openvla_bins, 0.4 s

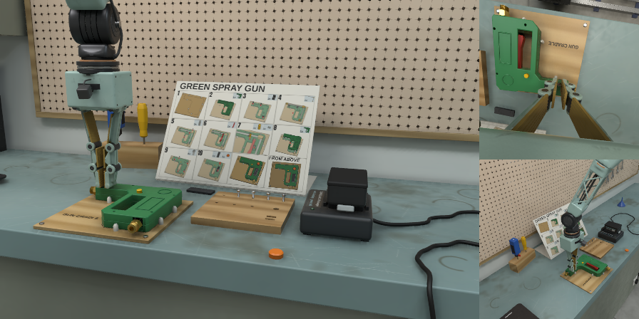R -309 40 1007, -1 97 24, -97 -7 25, 10. Camera 349, 1 -97 -24

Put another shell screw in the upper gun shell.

128 117 125 128 128 128 33
